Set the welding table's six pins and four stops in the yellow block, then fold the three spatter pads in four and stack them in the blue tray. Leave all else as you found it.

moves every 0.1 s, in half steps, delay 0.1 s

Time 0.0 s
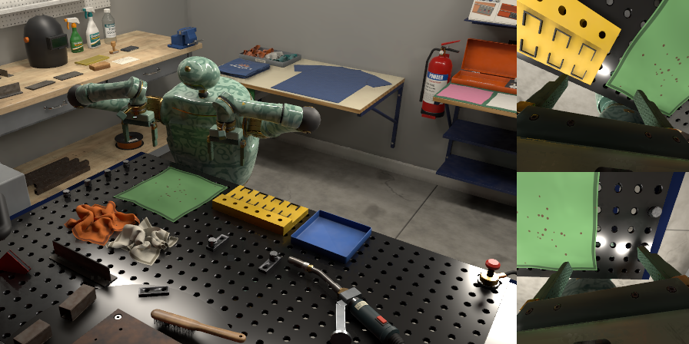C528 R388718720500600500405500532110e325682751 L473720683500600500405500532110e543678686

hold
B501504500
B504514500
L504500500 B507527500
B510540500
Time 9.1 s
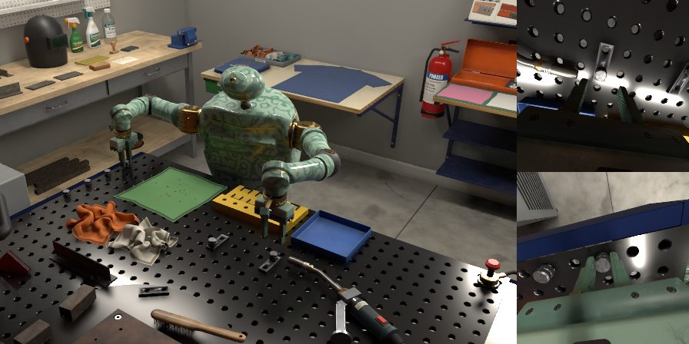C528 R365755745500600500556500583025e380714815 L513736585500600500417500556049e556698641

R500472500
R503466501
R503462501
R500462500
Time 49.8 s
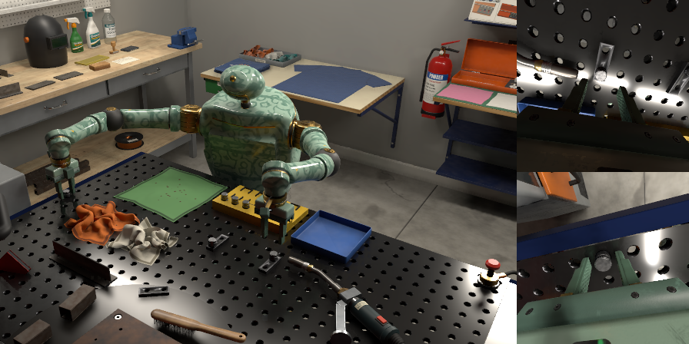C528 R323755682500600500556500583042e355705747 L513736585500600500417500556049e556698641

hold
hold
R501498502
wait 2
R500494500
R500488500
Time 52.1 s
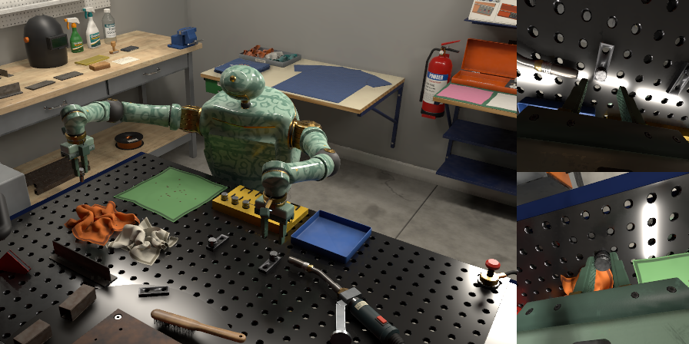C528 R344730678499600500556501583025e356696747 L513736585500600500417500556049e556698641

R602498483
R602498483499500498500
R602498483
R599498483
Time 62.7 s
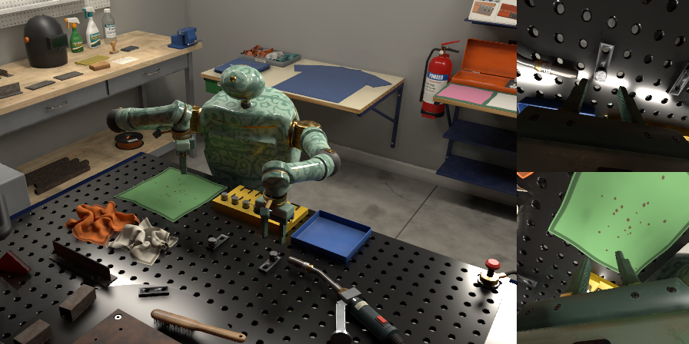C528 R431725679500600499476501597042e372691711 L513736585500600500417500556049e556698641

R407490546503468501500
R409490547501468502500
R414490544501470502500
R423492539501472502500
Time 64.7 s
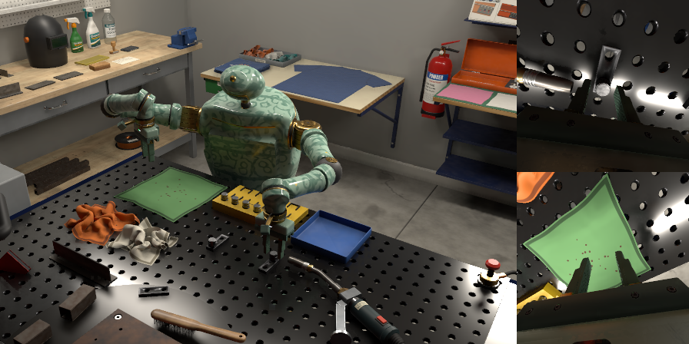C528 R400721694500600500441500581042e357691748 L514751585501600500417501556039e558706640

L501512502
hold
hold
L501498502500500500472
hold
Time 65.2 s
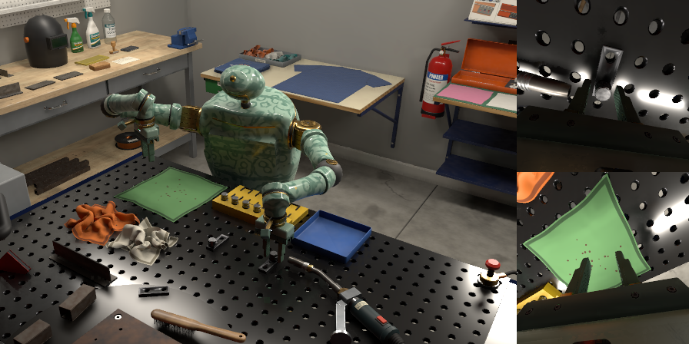C528 R400721694500600500441500581042e357691748 L514754585501600500417501556039e559707640

hold
hold
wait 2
L498494501
L498490501
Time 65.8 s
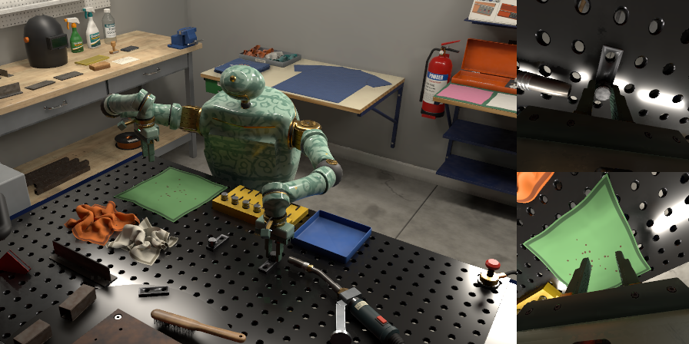C528 R400721694500600500441500581042e357691748 L514754585501600500417501555025e559707641

L501484502
L501480502
L500476500
L500474500
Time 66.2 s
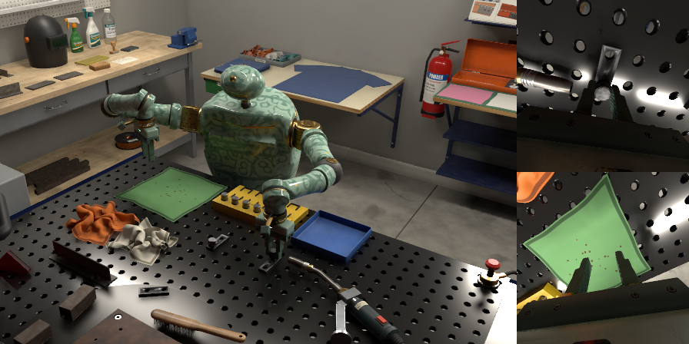C528 R400721694500600500441500581042e357691748 L514750585501600500417501555025e559706641

L501474502
L501472502
L501470502
L501472502
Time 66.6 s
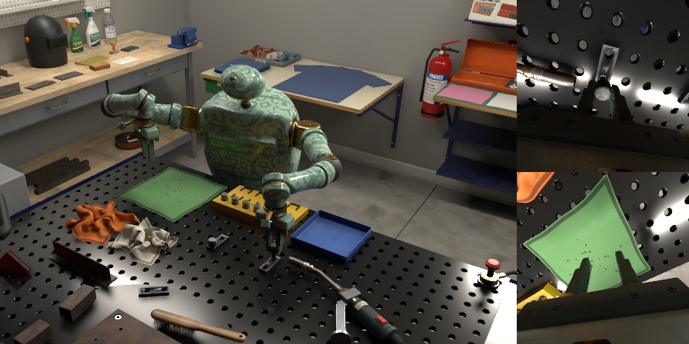C528 R400721694500600500441500581042e357691748 L514745585501600500417501556025e558703641

L501482502
hold
hold
hold
L503484505
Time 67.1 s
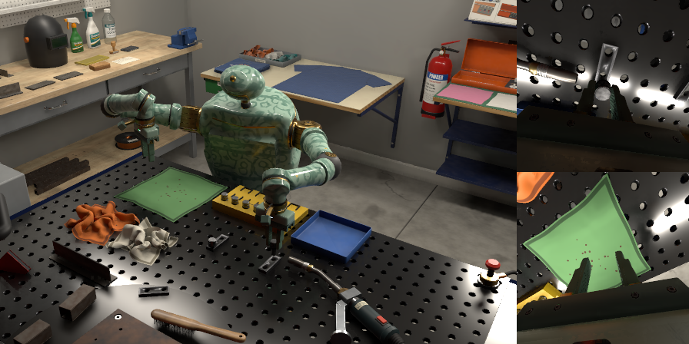C528 R400721694500600500441500581042e357691748 L514742585501600500417501555025e557701641

L505472513
L502468531
L496470551501502502500
L487480568
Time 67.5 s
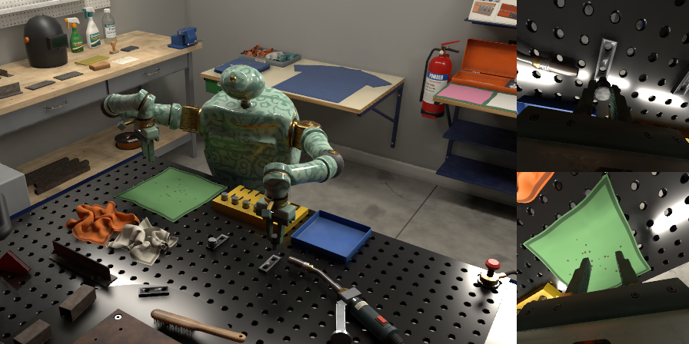C528 R400721694500600500441500581042e357691748 L514738588501600499417501555025e560699641

L481490581
L478496588502500499500
L478498588
L477496586
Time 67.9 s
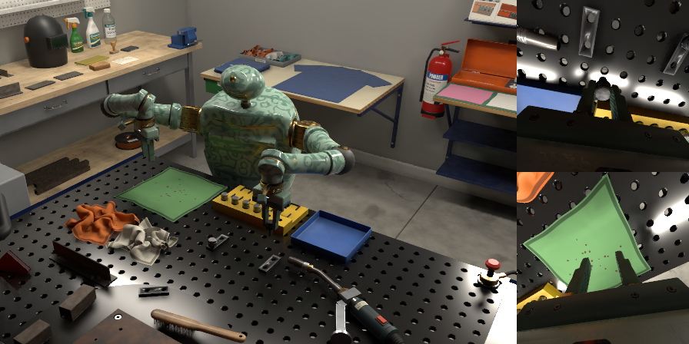C528 R400721694500600500441500581042e357691748 L511735604500600499417501556025e569696644

L478498588
L482498587
L491500587
L508502579
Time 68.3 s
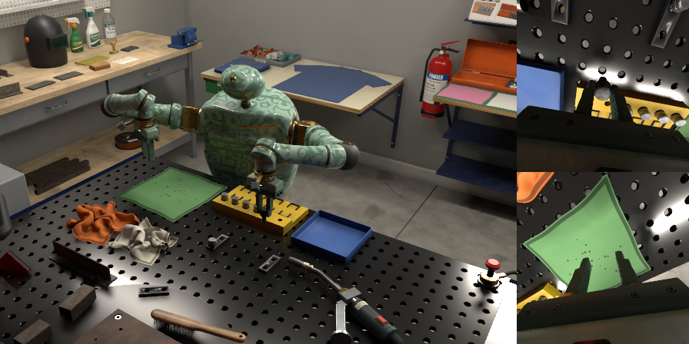C528 R400721694500600500441500581042e357691748 L506735622500600499417501556025e573693645

L522506568
L525506550
L522506536
L511502519
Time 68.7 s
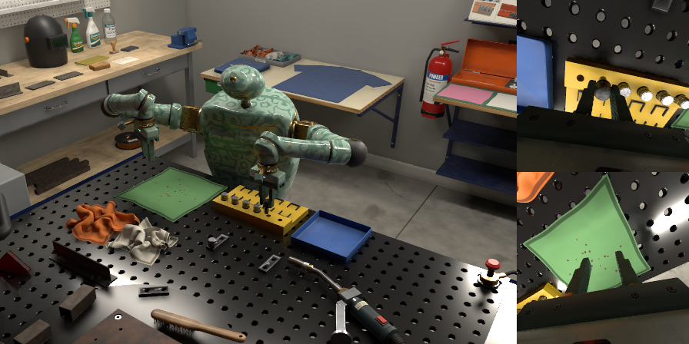C528 R400721694500600500441500581042e357691748 L509736636500600499417500556025e580692648

L504500507
L501498502
hold
hold
L498502501
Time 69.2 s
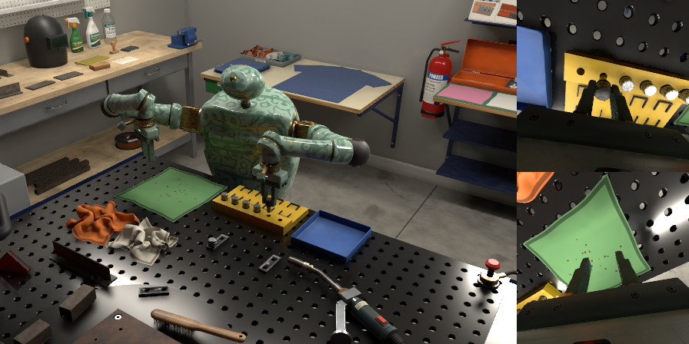C528 R400721694500600500441500581042e357691748 L511737638500600500417500556025e581692649

L498508501
L498510501502498499500
L498510501
L500510500500500500500
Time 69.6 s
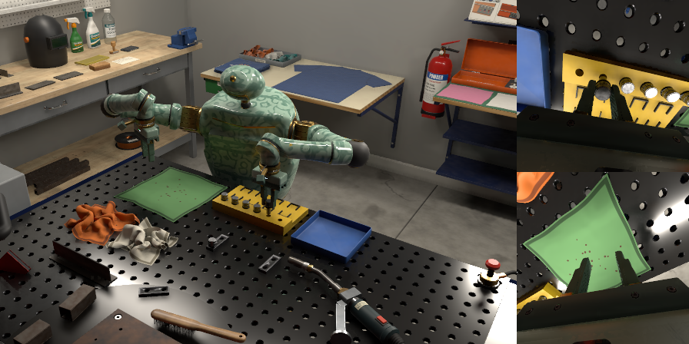C528 R400721694500600500441500581042e357691748 L510739638500600501417500555025e581693649

L501508502
L501504502
L501504502
L501504502
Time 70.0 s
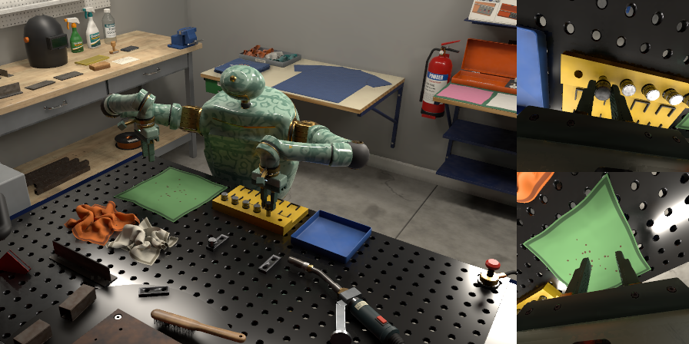C528 R400721694500600500441500581042e357691748 L510741638500600501417500556025e581694649

L500504500
L500504500
L501504502
L501504502e499510498
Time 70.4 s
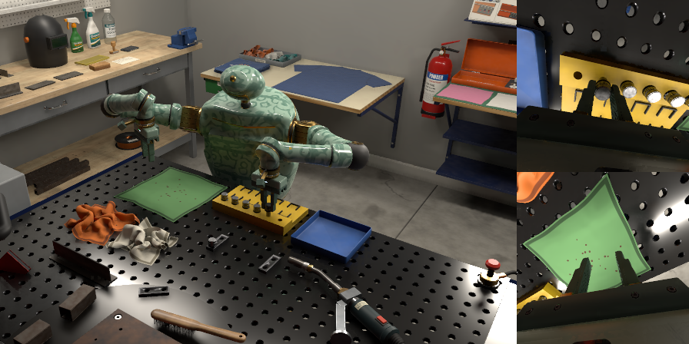C528 R400721694500600500441500581042e357691748 L510742638500600501417500556025e581695648

L501506502
L501508502
L498508501
L500508500
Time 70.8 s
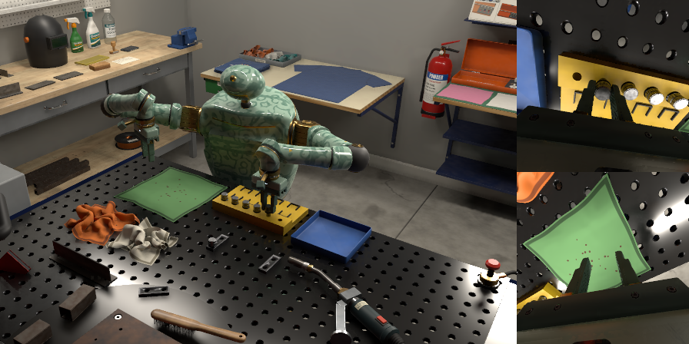C528 R400721694500600500441500581042e357691748 L510744638500600501417500556025e581697648

L501508502
L501508502
L501506502
L501506502
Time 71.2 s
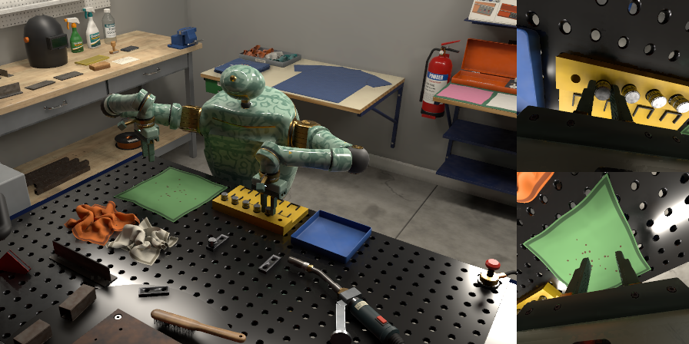C528 R400721694500600500441500581042e357691748 L510746638500600501417500556025e581698648

L501506502
L500504500
L500502500
L499502503
